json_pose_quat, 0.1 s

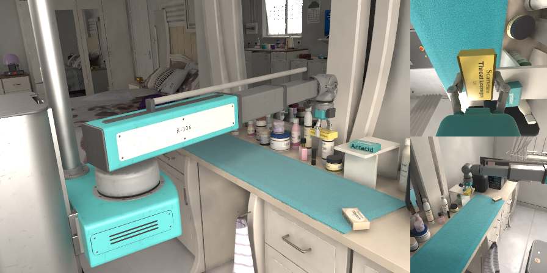R 884 184 206, 0 0 -100, 100 0 0, 49. Camera -170 -754 625, 47 83 -29, 86 -51 -6
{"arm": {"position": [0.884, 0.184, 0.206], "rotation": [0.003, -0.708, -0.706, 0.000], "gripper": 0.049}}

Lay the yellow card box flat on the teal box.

{"arm": {"position": [0.920, 0.141, 0.206], "rotation": [0.003, -0.683, -0.730, 0.000], "gripper": 0.046}}
